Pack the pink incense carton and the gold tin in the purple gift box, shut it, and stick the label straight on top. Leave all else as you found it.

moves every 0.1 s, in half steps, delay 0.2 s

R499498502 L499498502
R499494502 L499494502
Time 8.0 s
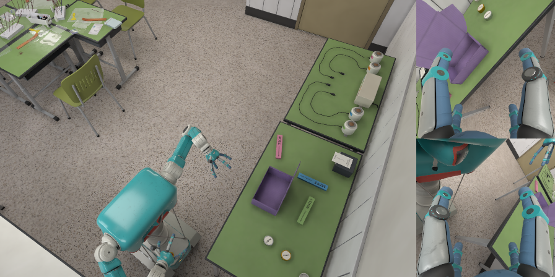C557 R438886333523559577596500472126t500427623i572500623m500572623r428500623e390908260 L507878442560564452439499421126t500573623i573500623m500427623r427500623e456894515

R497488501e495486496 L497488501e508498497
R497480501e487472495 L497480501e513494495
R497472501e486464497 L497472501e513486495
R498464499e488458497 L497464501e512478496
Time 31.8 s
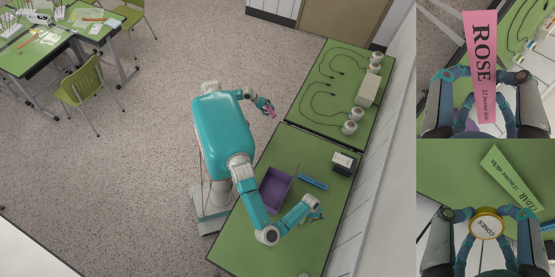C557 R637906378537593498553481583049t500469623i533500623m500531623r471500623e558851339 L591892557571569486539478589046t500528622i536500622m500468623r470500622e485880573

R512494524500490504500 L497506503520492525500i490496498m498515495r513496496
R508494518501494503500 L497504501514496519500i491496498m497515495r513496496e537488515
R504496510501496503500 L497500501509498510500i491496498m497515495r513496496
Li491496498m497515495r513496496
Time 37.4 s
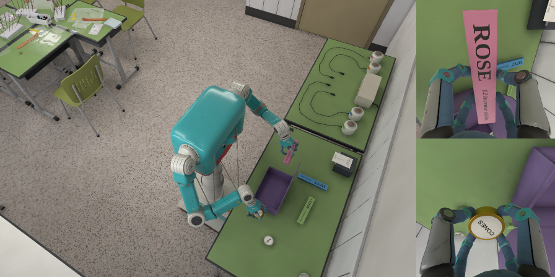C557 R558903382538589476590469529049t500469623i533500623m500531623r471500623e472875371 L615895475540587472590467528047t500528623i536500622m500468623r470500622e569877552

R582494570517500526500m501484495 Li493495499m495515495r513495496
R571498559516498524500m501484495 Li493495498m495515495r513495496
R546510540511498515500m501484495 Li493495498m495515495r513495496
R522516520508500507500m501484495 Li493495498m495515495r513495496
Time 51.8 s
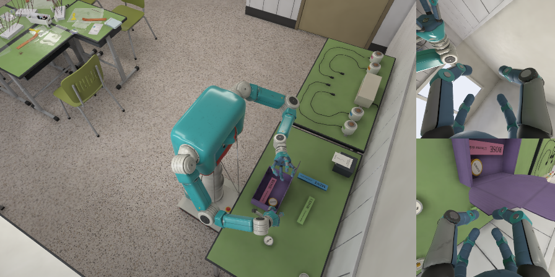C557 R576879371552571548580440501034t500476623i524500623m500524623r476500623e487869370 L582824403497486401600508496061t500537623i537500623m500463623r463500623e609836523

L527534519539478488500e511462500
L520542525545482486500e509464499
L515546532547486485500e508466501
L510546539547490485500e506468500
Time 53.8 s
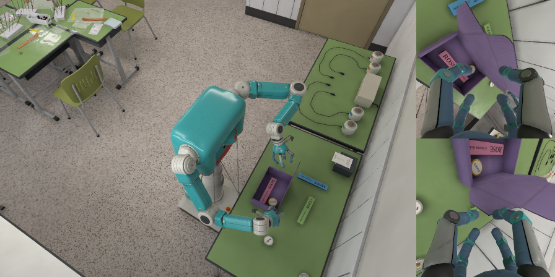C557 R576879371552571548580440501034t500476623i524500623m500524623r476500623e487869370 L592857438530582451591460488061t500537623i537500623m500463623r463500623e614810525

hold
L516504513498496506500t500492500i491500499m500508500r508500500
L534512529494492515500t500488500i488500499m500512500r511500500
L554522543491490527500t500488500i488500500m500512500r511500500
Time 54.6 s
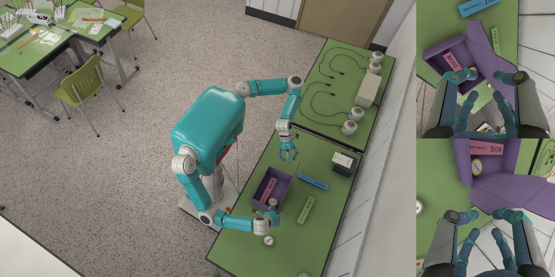C557 R576879371552571548580440501034t500476623i524500623m500524623r476500623e487870370 L602862446518583448597477497038t500525623i526500623m500474623r473500623e613813543

L569546532481480551500t500501502i502500502m500499502r499500502
L552538517483482543500t500499500i497500500m500503500r503500500
L536532506486486535500t500501501i502500501m500499501r499500501
L522522500489490526500
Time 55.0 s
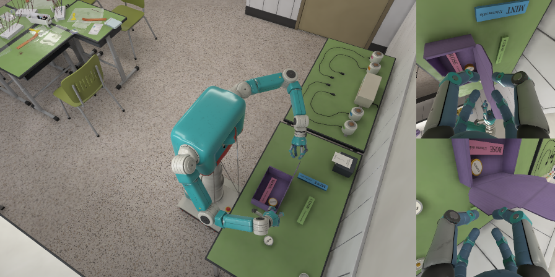C557 R576879371552571548580440501034t500476623i524500623m500524623r476500623e487870370 L617872454499580439599510511032t500523622i522500622m500478622r477500622e608817558

L511514500493494517500
L504506500496496509500
Lm500499500
hold
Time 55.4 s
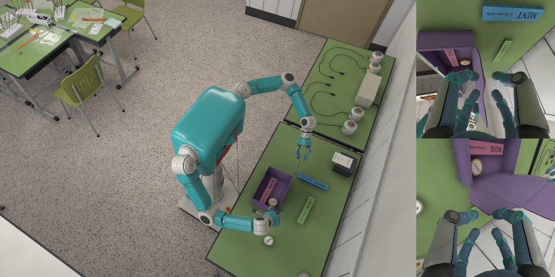C557 R576879371552571548580440501034t500476623i524500623m500524623r476500623e487870370 L625878455486571431592536519033t500523623i523500623m500477623r476500623e607824558

hold
hold
R500506511500504500500t500504500i496500500m500496500r504500500 L493506491502500501500
R501516520500506500500t500503499i495500498m500495498r505500498 L489514480t500496500i496500500m500504500r504500500
R504522523t500503500i497500500m500497500r503500500 L486520475t500497499i496500499m500504499r504500499
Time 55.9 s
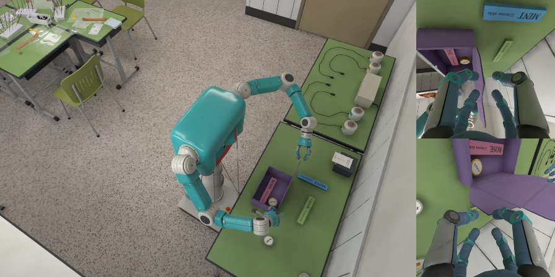C557 R576879371552571548580440501034t500476623i524500623m500524623r476500623e487870370 L625879455486570430591537519034t500524623i524500623m500476623r476500623e606825558

R509522521t500504499i495500498m500494498r505500498 L486522477t500493497i490500496m500510496r511500496
R510520519t500508496i489500495m500488495r511500495 L487520479t500498499i498500499m500502499r502500499
R508516516t500501499i498500499m500498499r502500499 L490516483t500494498i493500497m500507497r507500497
R504506510t500497501i503500502m500504502r496500502e497496501 L493508491t500501501i501500501m500499501r499500501
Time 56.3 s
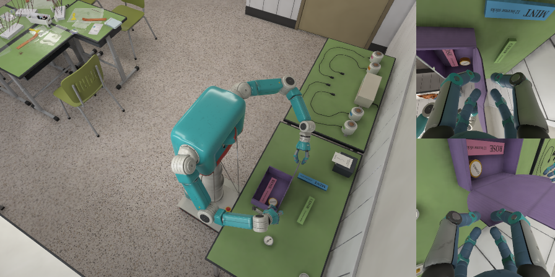C557 R578883375554571546580440499025t500480623i520500622m500519623r481500622e486872373 L622883450485571431591538519025t500519622i519500622m500481622r481500622e607828554

Rt500496503e489488485 L496502498t500497499i494500498m500506498r507500498
Rt500499502i501500502m500501502r499500502e487486473 Lt500502501i502500501m500498501r498500501
R497500501t500503501i497500501m500497501r503500501 Lt500501502i503500503m500497503r497500503
R499500502t500505500m500496500 L498498499t500499502i501500503m500499503r499500503
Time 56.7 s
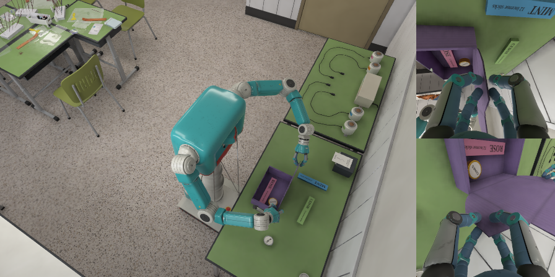C557 R579885377554571546580440499023t500481622i518500622m500518622r482500622e485872373 L621886448486571431591537519019t500517621i515500621m500485621r485500621e607829552

R500500504502500501500t500505500i495500500m500495500r505500500 L499500497t500497501
R500500504502502501500t500505500i495500500m500495500r505500500 L496500498t500495500i496500500m500504500r505500500
R496498505502508501500t500505500i495500500m500495500r505500500 L493500501499494502500t500495500i495500500m500505500r506500500
R491498507504514502500t500505500i495500500m500495500r505500500 L490498504500486504500t500495500i495500500m500505500r506500500
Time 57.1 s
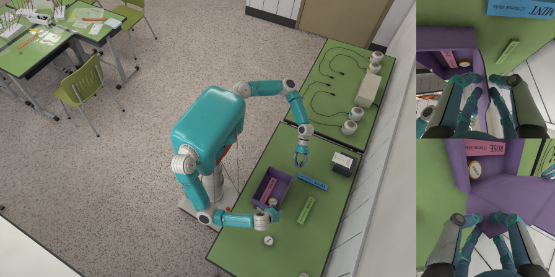C557 R579886377553571546580440499016t500485623i515500623m500515623r484500623e484871371 L621887448485571431591537520019t500516623i516500623m500484623r484500623e607830552

R487498512506524502500t500505500i494500500m500494500r505500500 L484498507500476506500t500495500i495500500m500505500r506500500
R483500515507532503500t500505500i499500500m500494500r501500500 L479498509499466508500t500500499i495500500m500505500r506500500
R481500520511538505500t500502499i496500498m500496498r505500498 L473498508497462512500t500501500i495500500m500500499r506500500
R481500525512540503500t500506496i488500493m500489493r513500493 L469498507497460514500i494500500m500500499r501500499
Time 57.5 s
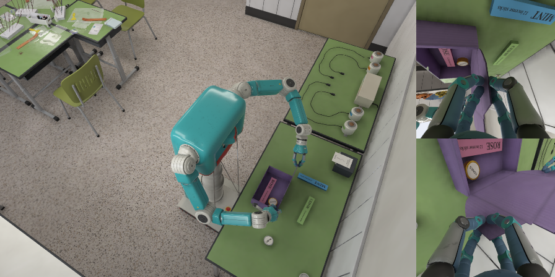C557 R578886379558570542580441488006t500491624i511500624m500510624r488500624e481874373 L619887448491571430587540529009t500511624i511500623m500488624r490500624e607829553

R483500526512542503500t500511492i481500488m500482487r521500487 L469500502497458514500i494500499
R486500529513542501500t500512492i479500486m500480486r523500485 L468500498495456511500t500494497i493500496m500508497r510500495
R489502532513542499500m500482487 L467500495494456510500t500488494i487500491m500515493r518500490
R490502535513542499500m500482488r520500487 L466500493491456511500t500484490i482500486m500520488r524500485
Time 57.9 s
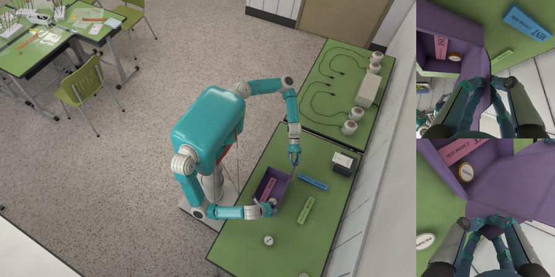C557 R574886382567569529574445460001t500493622i510500623m500508623r489500624e475880382 L614887450506569428571548551011t500513624i507500624m500489623r491500624e605830558

R492504536513542499500i481500488r519500488 L465502490491456511500t500485491
R494506536513542499500 L466502488491456511500t500487493i481500487r522500486
R493510538514540497500 L466504488489456511500t500489493
R495512539514540497500 L467506486487458510500t500489494
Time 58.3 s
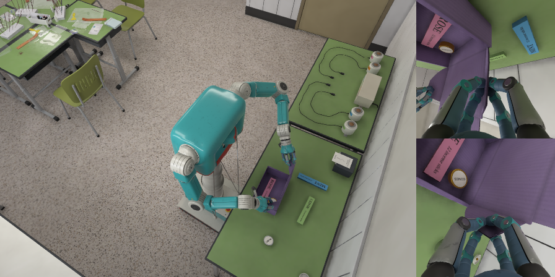C557 R572887388574566513556450434001t500493622i508500622m500508622r491500622e470886396 L608888449524567429548555568004t500509622i507500623m500492622r493500624e598846559

R497512540515540495500 L468506483487458510500
R501514539517538496500 L469508481487460512500
R500518537517538496500e487496575 L466512482487460512500
R496522537515536495500m500482489r518500489e478496549 L465516486487462510500
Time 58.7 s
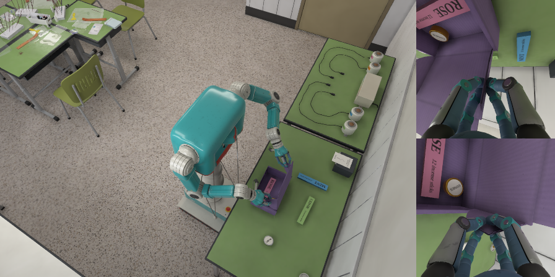C557 R570888394578563495530456415003t500492623i509500623m500508622r491500622e468888415 L602889448542563435520564575004t500509622i507500623m500491623r492500624e588863554

R486534535504530495500e462500534 L462528493493468501500
R478544532493524497500e450500527 L460538503501476492500
R475546524482512501500e453500515 L468540511510488485500
R479538515476498505500m500480488r519500488e462500504 L477534514516500481500
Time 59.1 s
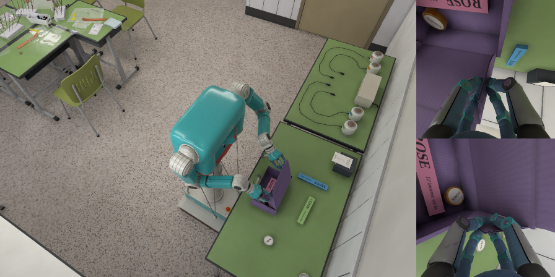C557 R568891399577559477502461408004t500492623i509500623m500509622r491500623e463888427 L597892446558560444496570571004t500509622i507500623m500491622r491500624e574876546

R484530507478492506500 L487526512517506485500t500490494i480499486m499517490r524499485
R490522503486490507500i483500489r518500488 L494520510515508491500
R495514502493492506500 L498512506510508497500
hold
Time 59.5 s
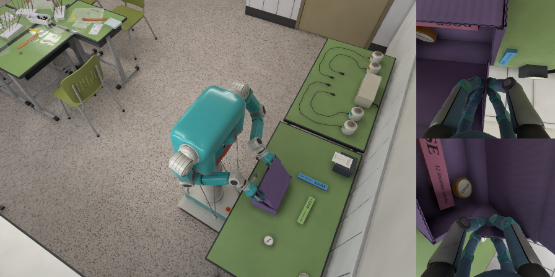C557 R564898402575555464498448415003t500492623i507500622m500509622r492500622e454888430 L592898449568555451502565576003t500509622i507500623m500493622r492500624e568879546

hold
L497504501t500492495i483499489m499513493r519499488
L497502503t500497498i493500496m500505497r508500496
L496502505t500501500i501500500m500499500r499500500
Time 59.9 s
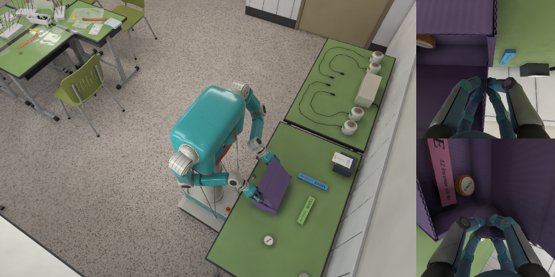C557 R563899402576555464501445417003t500492623i507500622m500509622r492500622e453888428 L592899450567556451505562578003t500509622i507500623m500493622r492500624e569879547

L495500507502500501500t500502500i502500500m500498500r498500500
L494500509t500503500i503500500m500497500r497500500
L492496510t500504500i504500500m500497500r497500500
Ri484500490 L475488518t500512500i514500499m500488500r486500498
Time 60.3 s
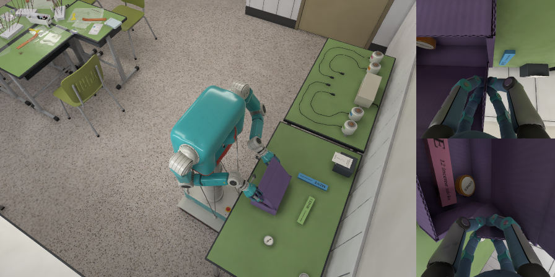C557 R563899402575555465501445417003t500492623i507500622m500508622r492500622e453888428 L591900451567556451505562578006t500510623i509500624m500491622r490500625e568879548

L458482528t500519500i521500499m500479500r480500498
L450478542497500503500t500524501i525500500m500474501r475500499
L457480554491502507500t500526500i527500500m500472501r473500500e481488562
L497490559480506518500t500526500i528500500m500472500r473500500e512456593
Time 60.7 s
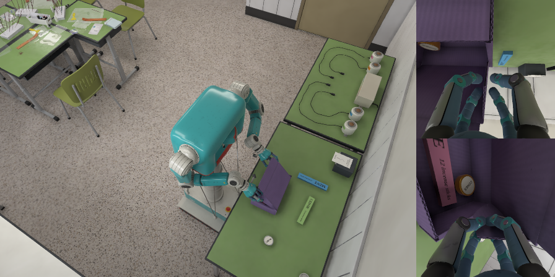C557 R563899402576555465501445417002t500492623i507500622m500508622r492500622e453888428 L586898455567556452505562579029t500523623i520500623m500480622r480500623e565880551

L546496556475510531500i521500500r479500500e543422611
L582492538478508543500m500488499e578400584
L598482514489506549500e602390542
L597470490496504552500e611388502
